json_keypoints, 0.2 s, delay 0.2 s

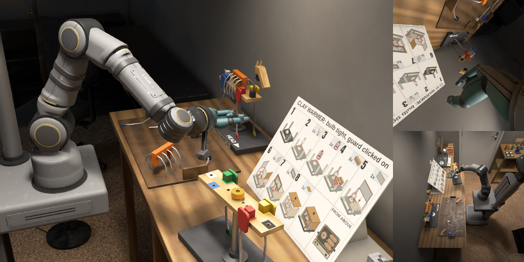R 520 -185 274, 99 -13 -3, 12 97 -23, 17, tips 13 19 104, 13 60 105, 5 37 62. Base. Camera 63 -1160 761, 29 85 -44, 95 -32 0
{"arm": {"points": [401.5, -168.4, 278.4, 518.0, -202.5, 278.6, 522.6, -166.6, 270.1], "thumb": [12.6, 18.7, 104.2], "index": [13.0, 60.2, 104.9], "middle": [5.4, 36.9, 62.2]}, "base": [0.0, 0.0, 0.000]}

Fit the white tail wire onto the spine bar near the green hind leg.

{"arm": {"points": [401.4, -169.2, 278.3, 517.9, -203.6, 278.5, 522.5, -167.2, 269.9], "thumb": [12.6, 18.8, 104.2], "index": [12.9, 59.8, 104.9], "middle": [5.4, 36.9, 62.0]}, "base": [13.4, 34.7, -0.001]}
